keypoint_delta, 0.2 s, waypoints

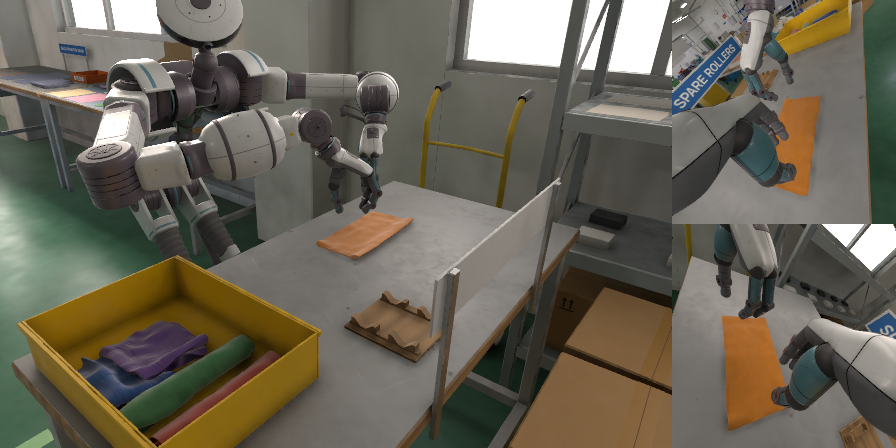R 45 493 1180, -1 100 0, 96 1 27, 46, tips 21 25 154, 30 91 155, 6 91 154. L 96 494 1363, 0 100 1, 1 -1 100, 45, tips 21 -25 153, 30 -91 155, 6 -91 154. Base. Camera 1465, 0 42 91, 100 -1 0

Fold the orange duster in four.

R522504500507499495493499509t500500500i500500500m500500500 L491503489509499504490499496t500499500i500500500m500500500 B500500500
